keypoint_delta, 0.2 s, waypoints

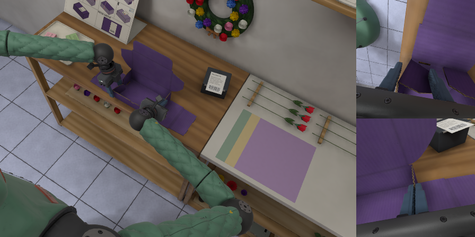R 45 1130 764, 46 47 76, 86 0 -51, 2. L -175 1145 825, 19 97 -14, 51 3 86, 54. Base. Camera 1987, 8 85 51, 100 -10 0

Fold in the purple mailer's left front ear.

R499502499504497498497497503 L529496479476502482506504531 B500500500
